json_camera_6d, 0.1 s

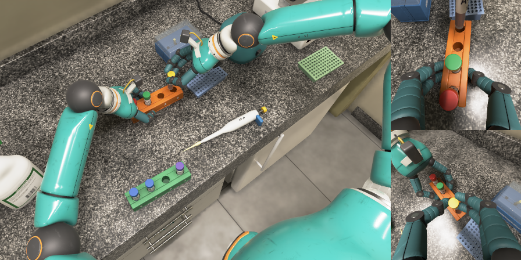R -61 -145 844, -73 28 62, 6 -88 47, 10, tips 0 -19 145, 12 6 145, -12 9 146. L -135 -66 898, 40 1 91, 59 76 -27, 39, tips 0 28 145, 12 -28 146, -12 -28 146. Camera 792, 2 -46 -89
{"right": {"position": [-0.061, -0.145, 0.844], "rotation": [-0.677, -0.387, -0.627, 0.065, -0.879, 0.472], "gripper": 0.010, "thumb": [0.000, -0.019, 0.145], "index": [0.012, 0.006, 0.145], "middle": [-0.012, 0.009, 0.146]}, "left": {"position": [-0.135, -0.066, 0.898], "rotation": [0.697, -0.651, -0.302, 0.592, 0.759, -0.270], "gripper": 0.039, "thumb": [0.000, 0.028, 0.145], "index": [0.012, -0.028, 0.146], "middle": [-0.012, -0.028, 0.146]}}

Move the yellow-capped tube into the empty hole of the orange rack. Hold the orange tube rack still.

{"right": {"position": [-0.073, -0.136, 0.842], "rotation": [-0.678, -0.386, -0.626, 0.064, -0.879, 0.473], "gripper": 0.000, "thumb": [0.000, -0.008, 0.140], "index": [0.012, -0.001, 0.142], "middle": [-0.012, -0.001, 0.142]}, "left": {"position": [-0.135, -0.064, 0.902], "rotation": [0.698, -0.653, -0.293, 0.593, 0.757, -0.274], "gripper": 0.024, "thumb": [0.000, 0.012, 0.141], "index": [0.012, -0.016, 0.144], "middle": [-0.012, -0.016, 0.144]}}
